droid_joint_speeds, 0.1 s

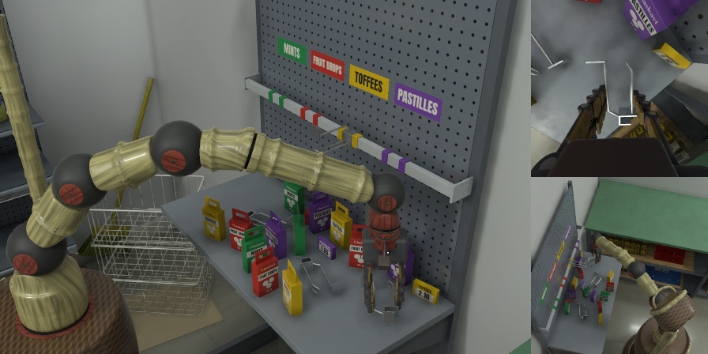R joints 3 38 22 49 -1 67 -86, 808 -44 47, 6 -2 -100, 99 -12 6, 46. Torso joints 17. Base. Camera 604 -994 924, -4 86 -51, 100 3 -4

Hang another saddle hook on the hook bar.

[0.00, -0.05, 0.02, 0.05, -0.01, -0.05, -0.71, 0.72, 0.000, 0.000, 0.000, 0.00]
